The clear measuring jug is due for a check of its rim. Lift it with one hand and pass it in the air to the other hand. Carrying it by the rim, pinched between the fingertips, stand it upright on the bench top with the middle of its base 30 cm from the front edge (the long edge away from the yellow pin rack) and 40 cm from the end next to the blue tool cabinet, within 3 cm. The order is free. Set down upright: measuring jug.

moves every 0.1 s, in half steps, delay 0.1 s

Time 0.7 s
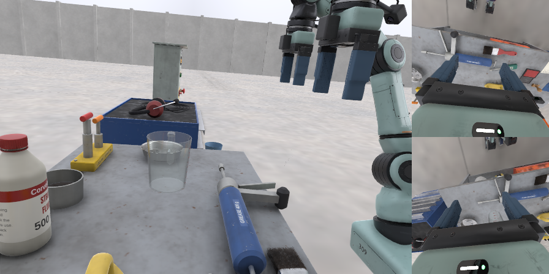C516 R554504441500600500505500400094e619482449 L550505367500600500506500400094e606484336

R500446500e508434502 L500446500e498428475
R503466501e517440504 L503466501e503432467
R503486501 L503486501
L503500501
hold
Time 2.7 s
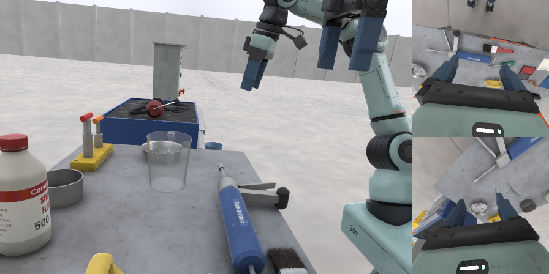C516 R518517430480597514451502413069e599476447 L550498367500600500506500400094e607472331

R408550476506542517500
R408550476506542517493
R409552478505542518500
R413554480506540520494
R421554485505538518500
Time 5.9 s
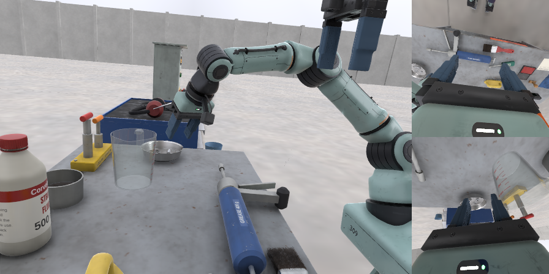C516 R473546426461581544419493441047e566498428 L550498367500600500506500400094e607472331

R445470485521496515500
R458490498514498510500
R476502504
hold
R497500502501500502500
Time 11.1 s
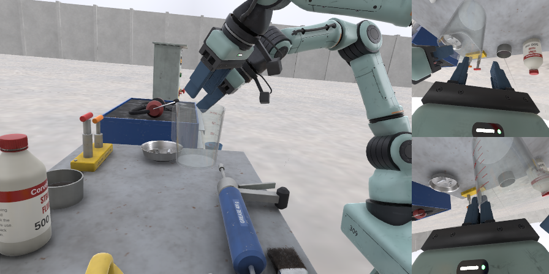C516 R492529422432573511478494403009e599476447 L490515392454580539443507418050e583485338

L489516509498500501500
L479536519
L468554528
L465560530498500501497
L469552525
L477542520500500500489
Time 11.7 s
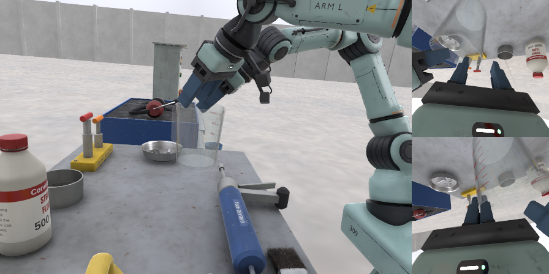C516 R492529422432573511478494403009e599476447 L485523396453580538443506418047e578489342

R500498500 L484528513500500500500
L489522509
L493514507
hold
L498502501
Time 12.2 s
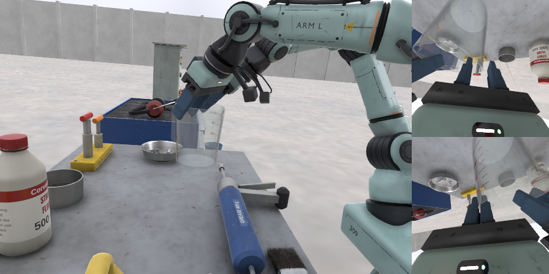C516 R492529422432573511478494403009e599476447 L482529399453580538443506418036e576492344

L500500500500500500464
hold
hold
hold
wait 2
R500500500500500500531
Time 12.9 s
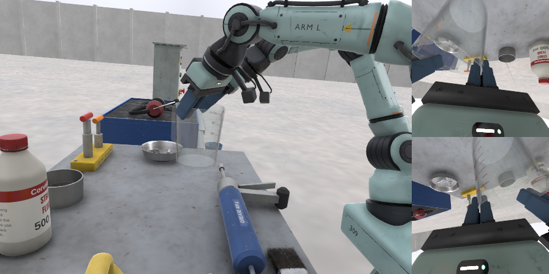C516 R492529422432573511478494403009e599477447 L482529399453580538443505418008e576492344

hold
L500498500
hold
R507492500
R521478499
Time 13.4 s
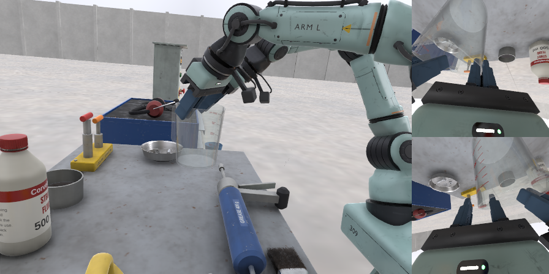C516 R492528422432573511478494403040e599476447 L482529399453580538443505418008e576492344

R541456504
R559434517
R568422535 L493500500500496500500
R567422552 L479500501500492500500
R555434555 L460508500500484500500
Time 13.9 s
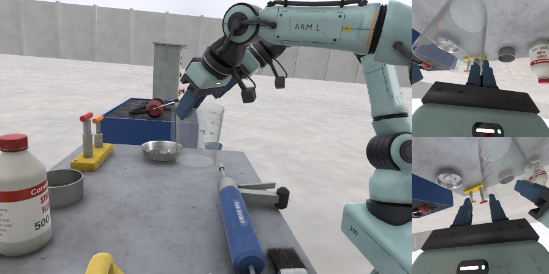C516 R504514428432573511478494403040e612473449 L480529399452580536445505417008e575493345

R542450547 L442520499503476501500
R527466530 L432544499503468501500
R514482515 L434572497503462501500
L448590498500460500500
L467592497500464500500
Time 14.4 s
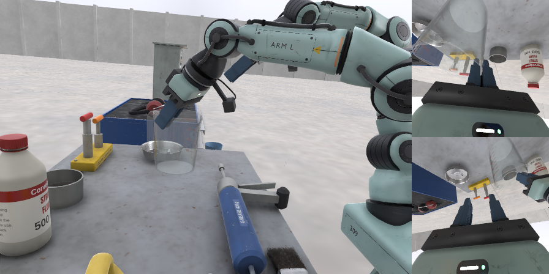C516 R509508433432573511478494403040e620472450 L467542399445580524467506406008e568503354

L484578498500474500500
L493558497
L497538499
L497524499
L497518499
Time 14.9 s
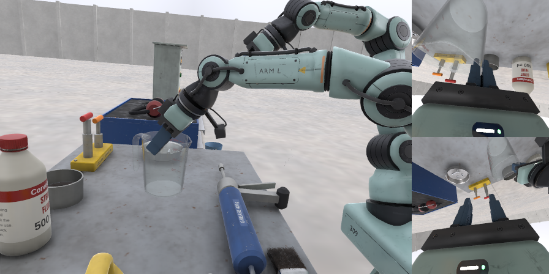C516 R509508433432573511478494403040e620472450 L466552398443580519475506403008e568505356

L500514500
L500510500
hold
hold
L500500500501498502532
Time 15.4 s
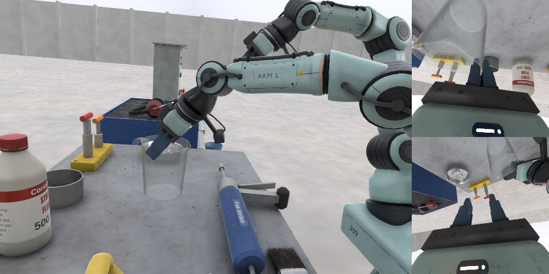C516 R509508433432573511478494403040e620472450 L465554398443580519475506403008e567506356

hold
hold
L500500500500500500500
L502498499
L509488496
L519474492
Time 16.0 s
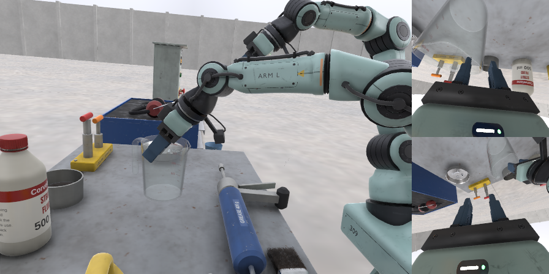C516 R509508433432573511478494403040e620472450 L466554398442579519476506403040e568505356

L533452488
L543436482
L551424472
L556418466
L554422465
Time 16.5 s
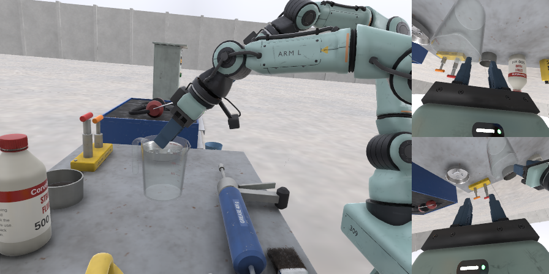C516 R509508433432573511478494403040e620472450 L475541394442579519476506403040e576493350

L548432467
L537448476
R500500500 L527462483
L515478490
hold
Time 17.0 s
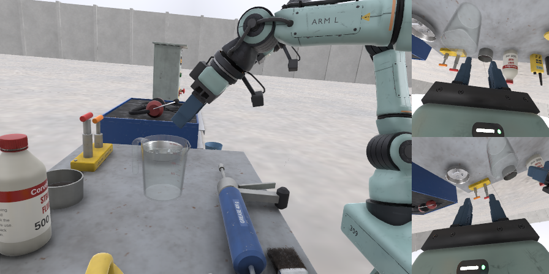C516 R509508433432573511478494403040e620472450 L483529388442579519476506403040e584485344

hold
hold
hold
hold
hold
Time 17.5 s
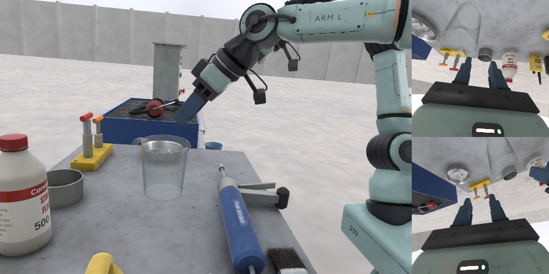C516 R509508433432573511478494403040e620472450 L483529388442579519476506403040e584485344

hold
hold
hold
hold
hold
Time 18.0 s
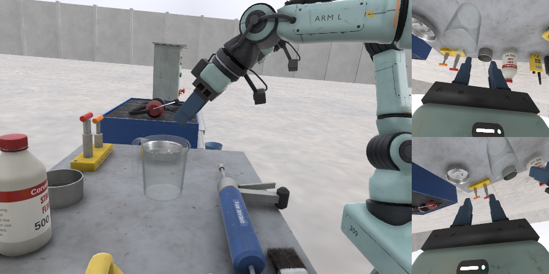C516 R509508433432573511478494403040e620472450 L483529388442579519476506403040e584485344

done
